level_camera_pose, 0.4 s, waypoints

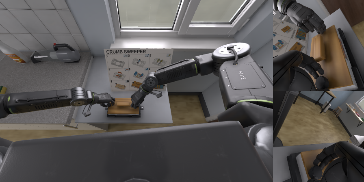R 11 575 208, 2 100 1, -80 2 -60, 28, tips 13 19 104, 20 60 105, 5 59 105, -8 34 52, -18 33 47. L -173 574 207, 0 100 -1, -92 -1 -40, 28, tips 13 -19 104, 20 -59 105, 5 -59 105, -8 -34 54, -18 -32 48. Base. Head -5 62. Camera 651, 0 88 47, 100 0 0
R503644302502600501420502440028t500500500i500500500m500500500r500500500l500500500 L457643302500600499408499460028t500500500i500500500m500500500r500500500l500500500 B500500500 E500500

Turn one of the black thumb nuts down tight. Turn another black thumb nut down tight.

R502643302501600500492500400028i499500500m500499501r499500503l500500501 L457643302500600500464500407028r500500502l500500501
